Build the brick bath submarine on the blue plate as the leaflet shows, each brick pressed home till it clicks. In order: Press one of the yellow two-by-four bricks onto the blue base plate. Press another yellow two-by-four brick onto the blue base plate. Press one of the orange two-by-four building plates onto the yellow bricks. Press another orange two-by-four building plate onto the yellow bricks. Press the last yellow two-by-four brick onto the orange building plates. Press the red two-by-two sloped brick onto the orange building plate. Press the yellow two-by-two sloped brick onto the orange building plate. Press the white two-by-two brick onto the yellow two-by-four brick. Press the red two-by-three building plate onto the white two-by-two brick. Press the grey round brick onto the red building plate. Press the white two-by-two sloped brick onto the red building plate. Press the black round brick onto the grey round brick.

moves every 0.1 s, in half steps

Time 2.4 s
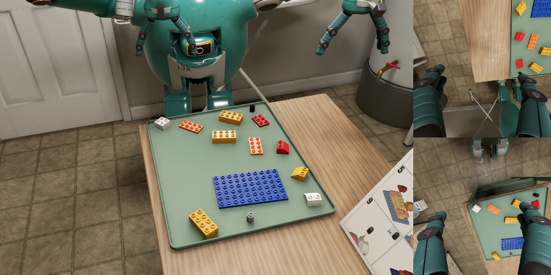C540 R470613477500600500600500505126t500425646i512574647m488574647e396569479 L582604453500600500400500494126t500575645i512426647m488426647e608566520

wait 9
Lt500499500i500501500m500501500
L496504501t500491500i500509500m500509500
L492506501t500488500i500512500m500512500
L494504500t500489500i500511500m500511500
Lt500492500i500511500m500511500
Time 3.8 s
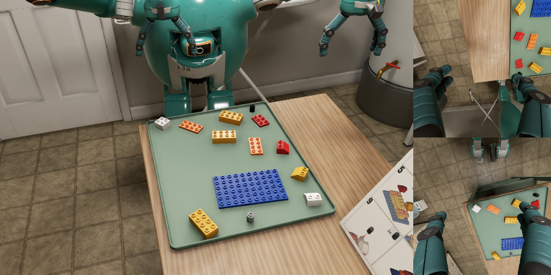C540 R470613477500600500600500505126t500425646i512574647m488574647e396569479 L581604453500600500400500494107t500563646i512439647m488439647e608566520

Lt500493500i500511500m500511500
Lt500494500i500511500m500511500
Lt500494500i500511500m500511500
Lt500494499i500511496m500511496 B500499499
Lt500493499i500511492m500511492 B502494497
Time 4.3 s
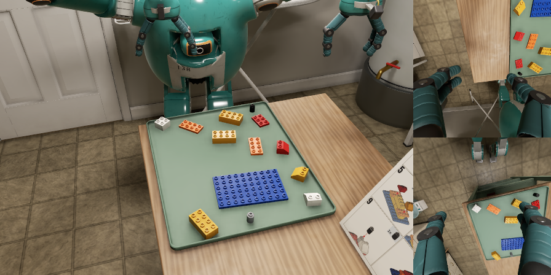C540 R470613477500600500600500505126t500425646i512574647m488574647e395569479 L581604453500600500400500495079t500553646i512457645m488457645e608566520

L498500501t500492500i500513486m500513486 B505487493
Lt500491497i500512487m500512487 B507479489
Lt500491493i500504493m500504493 B509473486
Lt500491490i500503496m500503496 B510469485
Lt500487487i500502499m500502499 B510469485
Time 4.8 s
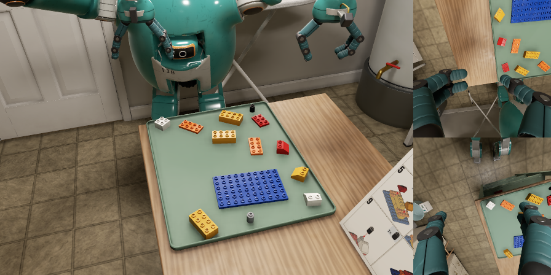C540 R452613473500600500600500500126t500425646i512574647m488574647e380569478 L562604444500600500400500499052t500538637i512469631m488469631e594566511

Lt500490497i500502499m500502499 B509472486
Lt500503503 B507478488
Lt500503500i500501500m500501500 B505484491
Lt500499494 B502492496
hold
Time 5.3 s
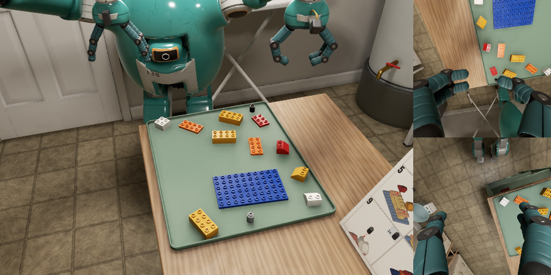C540 R439613471501600500600499497126t500425646i512574647m488574647e366569478 L548604438500600500400500503045t500533632i512471631m488471631e581566502

Lt500496496
Lt500497500i500503499m500503499
Lt500499500i500501500m500501500
Lt500499500
Li500499500m500499500
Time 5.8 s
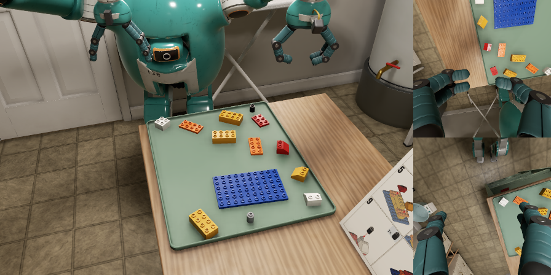C540 R440613471500600500600500497126t500425646i512574647m488574647e366569478 L549604438500600500400500502041t500530630i512472630m488472630e582566503

Li500499500m500499500
hold
hold
L484518510500494500500
L469540520500486500500
L450564533500464500500
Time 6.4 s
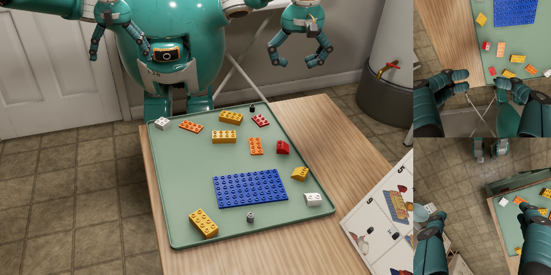C540 R440613471500600500600500497126t500425646i512574647m488574647e366569478 L546609440500600500400500498041t500530630i512472630m488472630e582567503

L435580543500440500500
L428588547500426500500
L426590548501422502500
L426592548501422502500
L426594548501422502500
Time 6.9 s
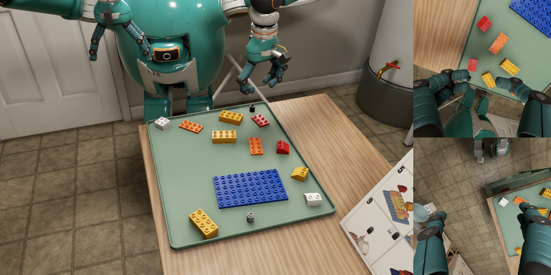C540 R440613471500600500600500497126t500425646i512574647m488574647e366569478 L527633453501600500422501438041t500530630i512472630m488472630e583570502

L429590545498426501500
L433588543500432500500
L450572533501456502500
L469552522501480502500
L486530509501492502500
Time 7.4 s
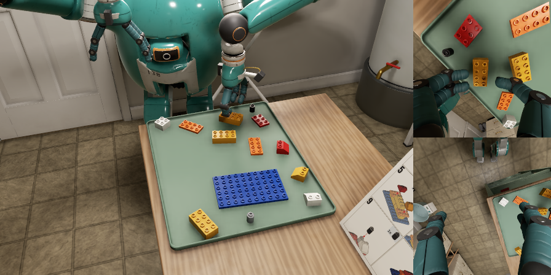C540 R440613471500600500600500497126t500425646i512574647m488574647e366569478 L512653463501600500460500409041t500530630i512472630m488472630e576571492

L496514501
hold
L502502499
hold
L500500500
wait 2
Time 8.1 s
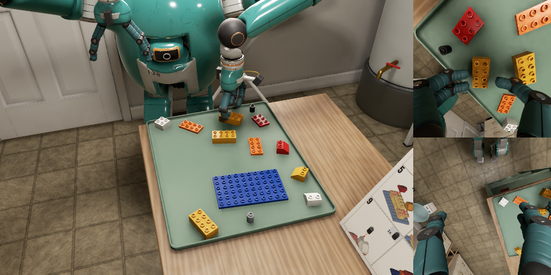C540 R440613471500600500600500497126t500425646i512574647m488574647e366569478 L512655463500600500461500408041t500530630i512472630m488472630e576571491

L499516504
L500532506e495504491
L500532506
L501522502498500501500
L500514500
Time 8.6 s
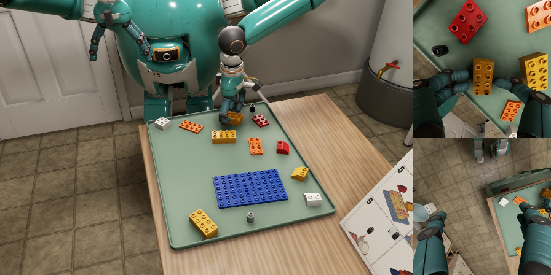C540 R440613471500600500600500497126t500425646i512574647m488574647e366569478 L512661464500600500461500408041t500530630i512472630m488472630e575573489

hold
hold
hold
L500500500t500491500i500508500m500508500
L500502500t500487500i500512500m500512500
L500500500i500512500m500512500
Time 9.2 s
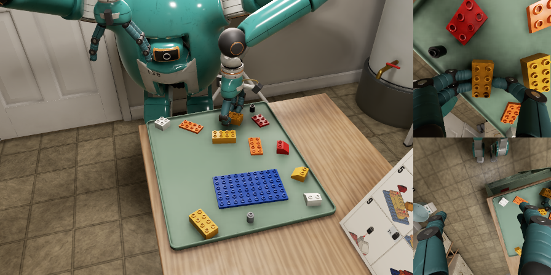C540 R440613471500600500600500497126t500425646i512574647m488574647e366569478 L512662464500600500461500408027t500522630i512478631m488478631e575573489

Lt500500499i500502500m500504500
L500498500t500499496i500503497m500503497
L500496500t500492494i500508495m500508495
L500488500t500487492i500511494m500510494
L499480498t500488494
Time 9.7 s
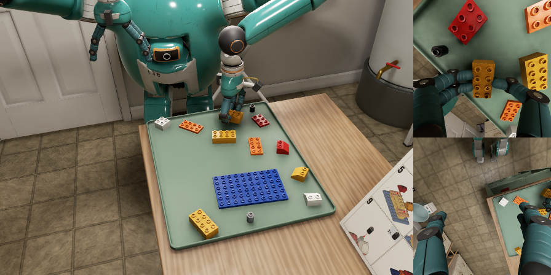C540 R440613471500600500600500497126t500425646i512574647m488574647e366569478 L512660464500600500461500408026t500523628i512480629m488480630e576573489

L503470490t500486493i500512495m500512495
L506462476500498500500t500486494
L514460444500492500500
L518466415500484500500e486490490
L522474396502476499500e475490477
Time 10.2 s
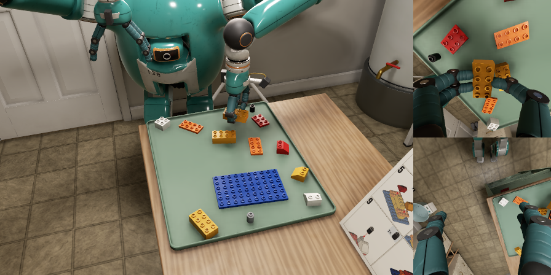C540 R440613471500600500600500497126t500425646i512574647m488574647e366569478 L515651449499600500469500405026t500523629i512480630m488480630e575570490

L526482389501470497500
L528494388499468498500
L528502388497468499500
L527510386498468501500
L526518389500468500500e449524448
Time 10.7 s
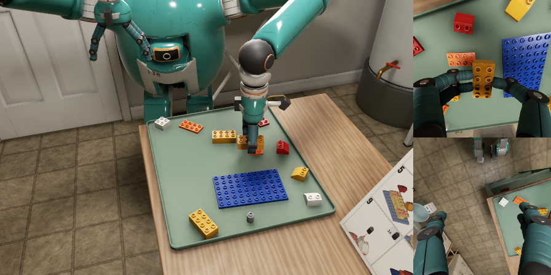C540 R440613471500600500600500497126t500425646i512574647m488574647e366569478 L522650419499600501498501400026t500523629i512480630m488480630e566573479

L524524396499472498500e446530449
L522526403497476499500e445534452
L518528426497484499500e456538461
L511522454e472528476
L507518478497498499500
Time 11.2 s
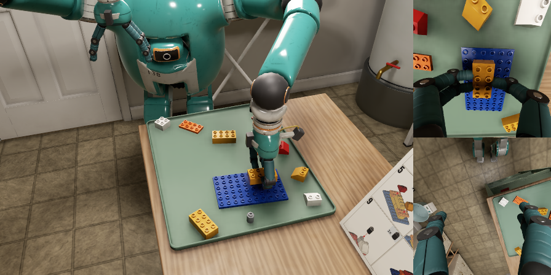C540 R440614471500600500600500497126t500425646i512574647m488574647e366569478 L526657399500600501513501401026t500523629i512480630m488480630e553582468

L504508492
L502502499
hold
L500502500
hold
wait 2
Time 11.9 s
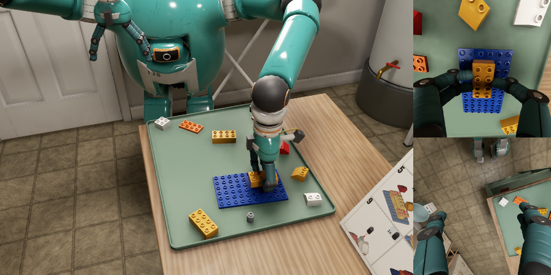C540 R440613471500600500600500497126t500425646i512574647m488574647e366570478 L526658399500600500513500401026t500523629i512480630m488480630e552583467

L499500496499500503500
L500502494497498503500
L501508496
L501510497
L499510498
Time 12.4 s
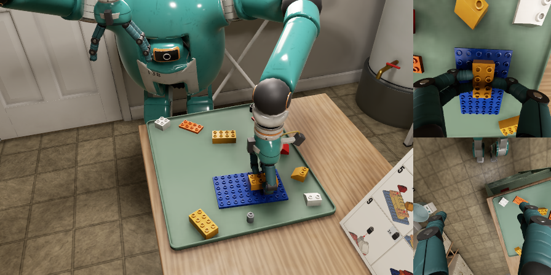C540 R440613471500600500600500497126t500425646i512574647m488574647e366570478 L526659398499600498514499401026t500523629i512480630m488480630e553584467

L500508500
L500512500
L500518500
L500524500
L500530500
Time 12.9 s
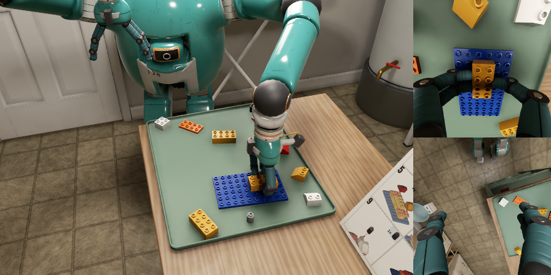C540 R440613471500600500600500497126t500425646i512574647m488574647e366570478 L526661398499600497514498401026t500523628i512480629m488480629e553585467

L501530502
L501528502
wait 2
L500520500t500489496i500509498m500509498
L500512500t500496499i500504500m500504500
L500508500t500501500i500499500m500499500
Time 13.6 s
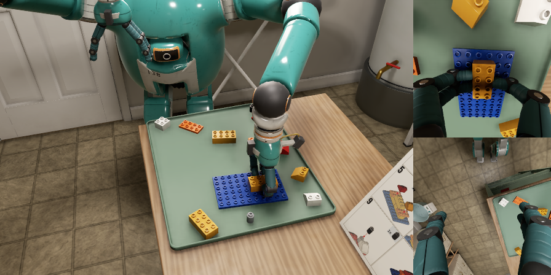C540 R440613471500600500600500497126t500425646i512574647m488574647e366570478 L526661398499600498514498401026t500523628i512480629m488480629e553585467

L500506500t500502500i500498500m500498500
L500504500t500503501i500497500m500497500
L500498500t500505501i500496500m500496500
L498478505t500505501i500494501m500494501
L493458511t500503500
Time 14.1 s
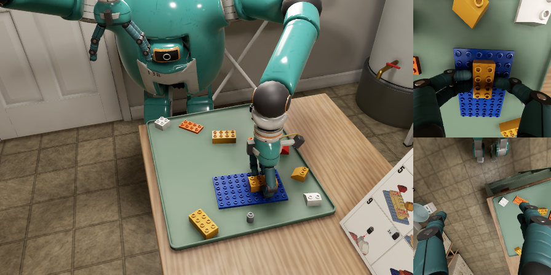C540 R440613471500600500600500497126t500425646i512574647m488574647e366570478 L526661398499600498514499401035t500528629i512476629m488476629e553584467

L482444534500502500500t500501500i500497501m500497501
L469442562500504500500t500500501i500499501
L460456584500508500500t500500501i500499501m500499501e531446538
L452474596502510499500
L449494601504510499500
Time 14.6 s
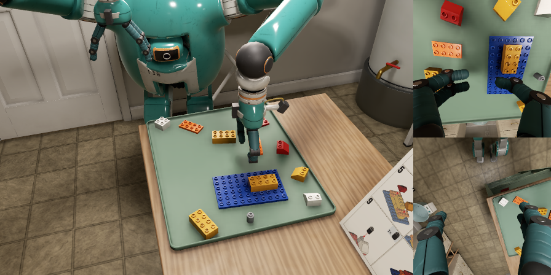C540 R440613471500600500600500497126t500425646i512574647m488574647e366569478 L519648413499600498510498400041t500530629i512472630m488472630e560572476

L449510601504510499500
L452520596502510499500
L457526588503510501500
L469530567
L480528539e495498498
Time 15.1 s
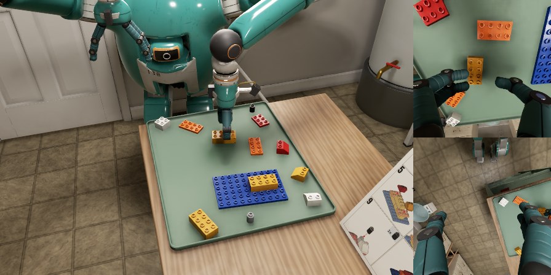C540 R440613471500600500600500497126t500425646i512574647m488574647e366569478 L507652439500600499501499400041t500530630i512472631m488472631e564569480

L492522518
L498512505
hold
L500502500
hold
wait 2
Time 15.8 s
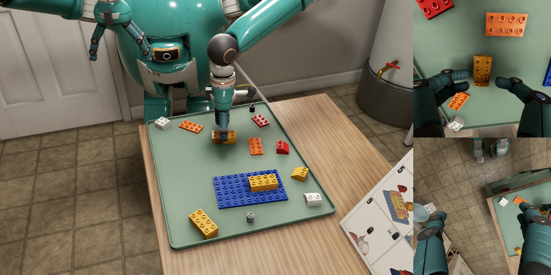C540 R440613471500600500600500497126t500425646i512574647m488574647e366569478 L505656442500600500501500400041t500530630i512472631m488472631e563569480

L503516501
L504530501500502500500
L504530501
L502520499
L501510502
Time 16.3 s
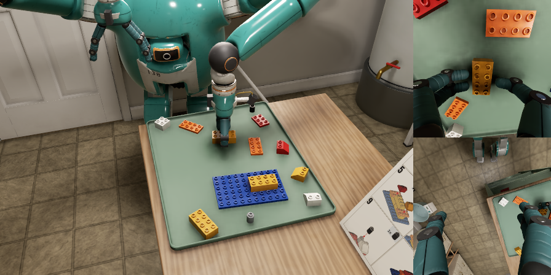C540 R440613471500600500600500497126t500425646i512574647m488574647e366569478 L505661442500600500500500400041t500530630i512472631m488472631e563571478

L501504502
hold
hold
L502502499t500491500i500508500m500509500
Lt500487500i500512500m500512500
Li500512500m500512500
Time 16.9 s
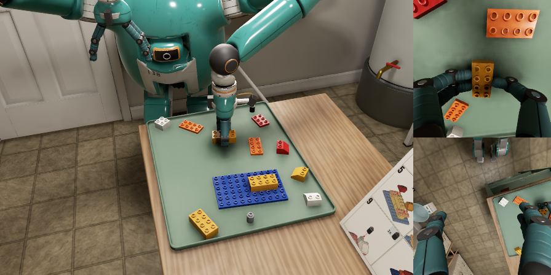C540 R440613471500600500600500497126t500425646i512574647m488574647e366569478 L506662442500600500500500400027t500522630i512478631m488478631e563572478

L499498498t500500499i500504500m500501500
L499498498t500499497i500504497m500504497
L499496498t500492493i500508494m500509494
L500488500t500487492i500511494m500512494
L499482498i500510495m500510495
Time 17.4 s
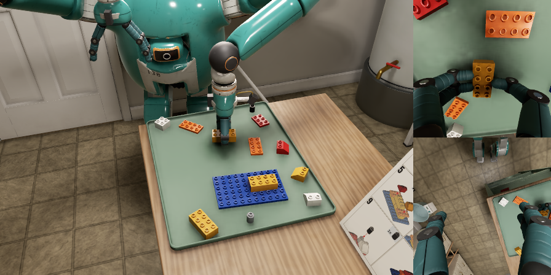C540 R440613471500600500600500497126t500425646i512574647m488574647e366569478 L506660442500600500500500400026t500523628i512480630m488480630e563571479

L493486479500498500500t500486493i500512495m500513495
L486492454t500485493
L478494421502494499500
L476490396500490500500t500484492e437516455
L488488383500488500500e434516458
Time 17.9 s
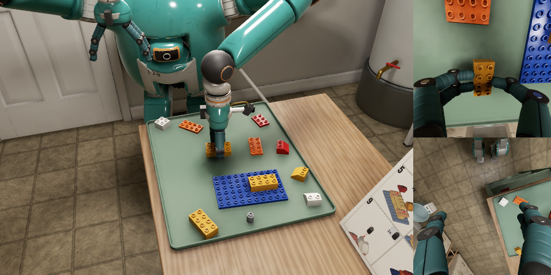C540 R440613471500600500600500497126t500425646i512574647m488574647e366569478 L501657423500600501505501400025t500523630i512481630m488481630e554573472

L507488383497488499500e444526463
L529490385497488499500e454536468
L545494399498490501500
L541502424498494501500
L529510449497496499500
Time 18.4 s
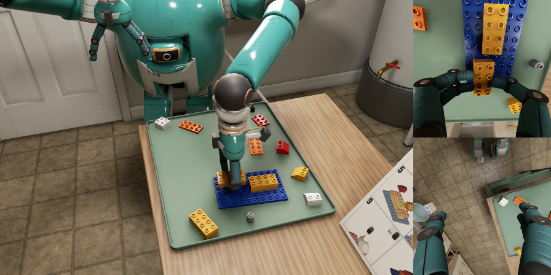C540 R440613471500600500600500497126t500425646i512574647m488574647e366569478 L509656397500600501514501401025t500523630i512480630m488480630e542583464

L515512476
L504506492
L501504497
hold
L500502500
hold
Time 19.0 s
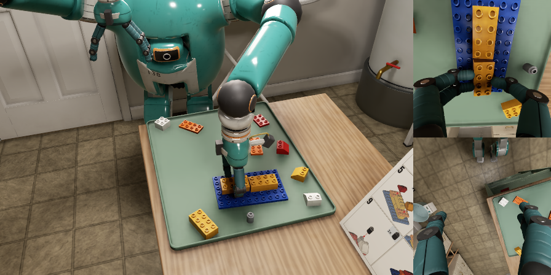C540 R440613471500600500600500497126t500425646i512574647m488574647e366569478 L510657395500600500514500401025t500523630i512480630m488480630e540585462

hold
L500502500t500484490i500511496
hold
hold
L501498502480500497500
L499494504461500493500
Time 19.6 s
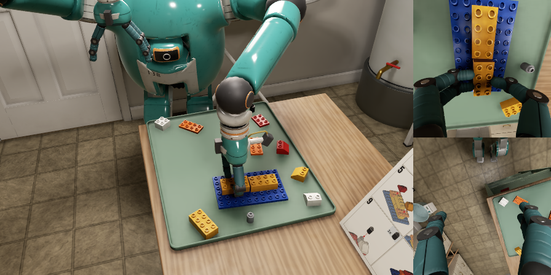C540 R440613471500600500600500497126t500425646i512574647m488574647e366570478 L510658395501600494514494401025t500523630i512480630m488480631e543583464

L501496508469500496500
L502506506
L504510499
L501510497
L500506500
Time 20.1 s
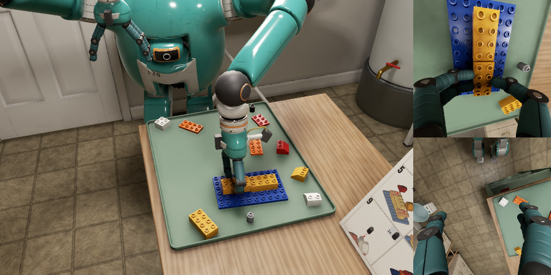C540 R440613471500600500600500497126t500425646i512574647m488574647e366570478 L510658396503598480514480403025t500523630i512480630m488480631e548579467

hold
L500506500
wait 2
L500512500
L500518500
L500524500
L500530500
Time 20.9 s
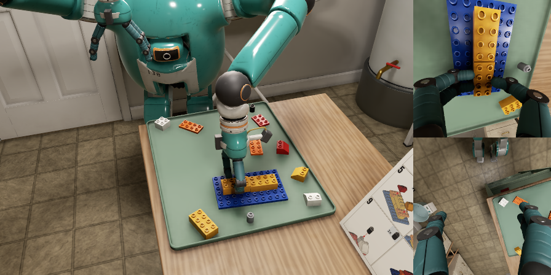C540 R440613471500600500600500497126t500425646i512574647m488574647e366569478 L510659396503598480514479403025t500523630i512480630m488480630e548579467

L500532500t500485492i500512495m500513495
L500530500
hold
hold
L500520500t500488495i500509497m500510497
L500514500t500496498i500503499m500504499
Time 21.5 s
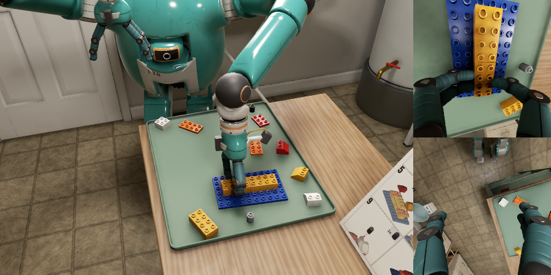C540 R440613472500600500600500497126t500425646i512574647m488574647e366570478 L510660396503598479514479403026t500524629i512481629m488481629e548580467

L500510500t500501500i500499500m500499500
L500508500t500502500i500498500m500498500
L500504500t500504500i500496500m500496500
L500500500t500505501i500495500m500495500
L496482508t500506502i500493501m500493501
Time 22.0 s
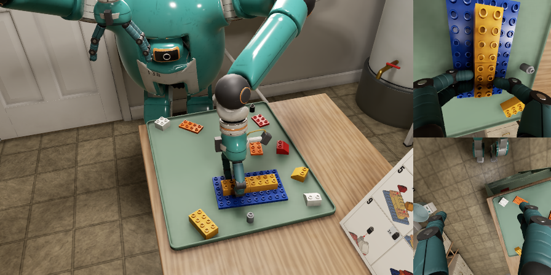C540 R440613471500600500600500497126t500425646i512574647m488574647e366570478 L510660396503598480514480403031t500527628i512479629m488478629e548580467

L488464521500502500500t500503501
L476456551502512499500t500501500m500496501e512458521
L464460579506520498500t500499500i500498501
L457466594509530497500
L453476600511536496500t500499500
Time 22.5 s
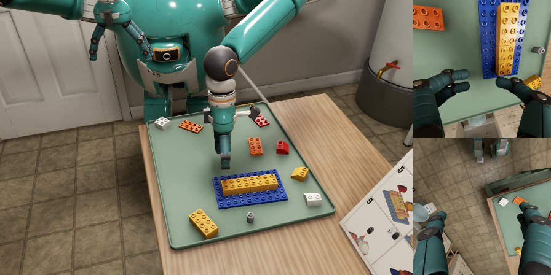C540 R440613471500600500600500497126t500425646i512574647m488574647e366569478 L504651409502598482503482402041t500530630i512472630m488472630e552570472

L452486602513540495500
L452494602514540497500e500478513
L452504602515540499500
L452512602515540499500
L453518600513536500500
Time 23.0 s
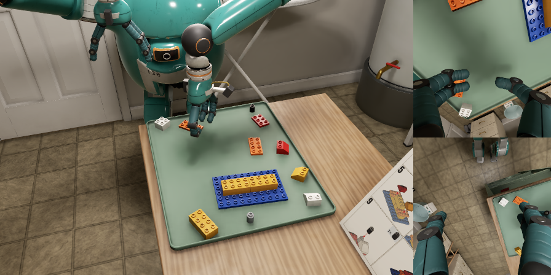C540 R440613471500600500600500497126t500425646i512574647m488574647e366569478 L490650440501600494463495407040t500530629i512472630m488472630e553565475

L456520590511530500500
L469522567509518501500
L479522542504508501500e485498493
L490518520
L496510506
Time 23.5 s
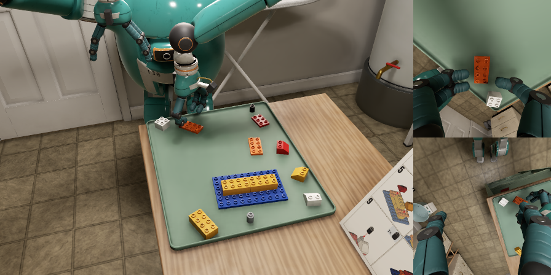C540 R440613471500600500600500497126t500425646i512574647m488574647e366569478 L483655456500600499449500414040t500530629i512472630m488472630e548565473

L500504500
L502502499
L502502499
hold
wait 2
L500502500
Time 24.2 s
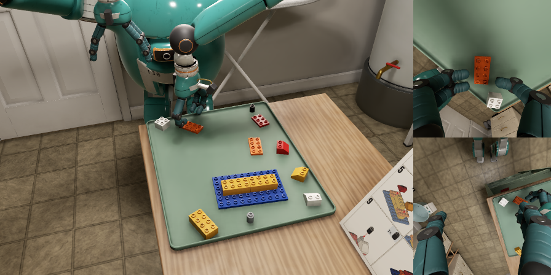C540 R440613471500600500600500497126t500425646i512574647m488574647e366569478 L483656456500600500449500414040t500530629i512472630m488472630e548566473

hold
hold
hold
L500516500t500494500i500505500m500505500
L500530500
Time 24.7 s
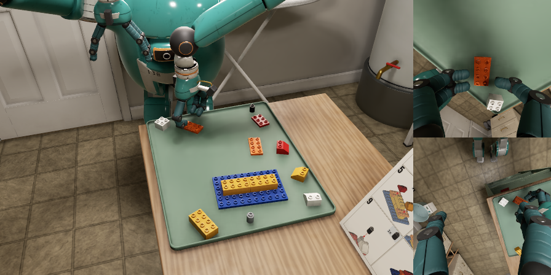C540 R440613471500600500600500497126t500425646i512574647m488574647e366569478 L483658456500600500449500414036t500527629i512474631m488474630e548566473

L500532500i500505500m500505500
L501524502501500502500
L501512502t500499499i500502499m500502499
Lt500500501i500501500m500501500
Lt500499499i500503499m500503499
Lt500495497i500506498m500506498
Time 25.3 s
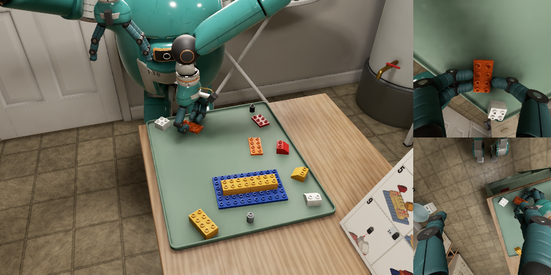C540 R440613471500600500600500497126t500425646i512574647m488574647e366569478 L483662456499600500449500414028t500524630i512478630m488478630e548569471

Lt500496500i500503501m500503501
Lt500496501i500504501m500504501
Li500503502m500503502
Lt500497500i500505500m500504500
Lt500501500i500501500m500501500
Lt500498498i500502498m500502498
